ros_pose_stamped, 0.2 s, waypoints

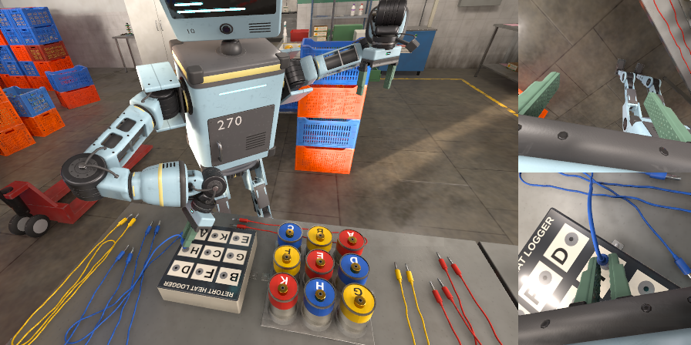R 342 -318 104, 6 -57 -82, -99 -12 0, 12. L 328 377 439, 1 0 -100, 0 -100 0, 110. Base. Camera 904 -326 710, -74 35 -58, 45 89 -4
right_pose: {position: {x: 0.3418, y: -0.3183, z: 0.1042}, orientation: {x: 0.713, y: -0.634, z: 0.222, w: 0.199}}
right_gripper: {position: 0.0124}
left_pose: {position: {x: 0.3276, y: 0.3769, z: 0.4386}, orientation: {x: 1.000, y: 0.000, z: 0.003, w: 0.002}}
left_gripper: {position: 0.1100}
base: {forward: 0.0000, left: 0.0000, turn_left: 0.000}

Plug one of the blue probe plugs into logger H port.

right_pose: {position: {x: 0.3417, y: -0.3193, z: 0.0952}, orientation: {x: 0.714, y: -0.634, z: 0.221, w: 0.199}}
right_gripper: {position: 0.0000}
left_pose: {position: {x: 0.3282, y: 0.3762, z: 0.4387}, orientation: {x: 1.000, y: 0.000, z: 0.003, w: 0.002}}
base: {forward: -0.0003, left: 0.0000, turn_left: 0.000}
